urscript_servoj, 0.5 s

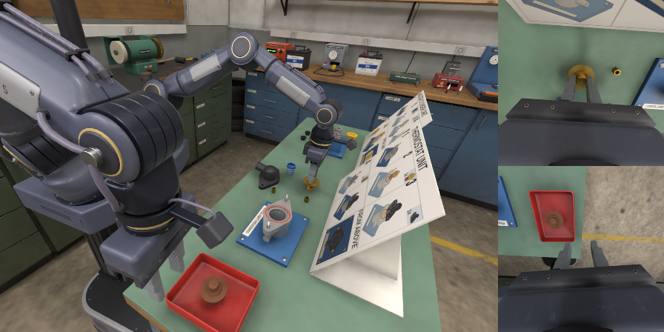R joints 15 23 7 89 -25 68 1, 478 -335 171, 0 0 -100, 0 -100 0, 36. L joints 0 58 2 57 -24 67 3, 631 205 50, -1 0 -100, -14 -99 0, 19. Torso joints 530. Camera 642 -484 493, -28 80 -54, 93 36 6
servoj([0.2586, 0.3942, 0.1271, 1.5461, -0.4289, 1.1831, 0.0169]) # right
rq_move(172) # right
servoj([0.0001, 1.0199, 0.0402, 0.9977, -0.4176, 1.1692, 0.0503]) # left
rq_move(211) # left
set_torso([0.530])

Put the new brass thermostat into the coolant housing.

servoj([0.2587, 0.3934, 0.1271, 1.5471, -0.4290, 1.1828, 0.0170]) # right
servoj([-0.0605, 0.9413, 0.0452, 0.9705, -0.4029, 1.2880, 0.0680]) # left
rq_move(255) # left
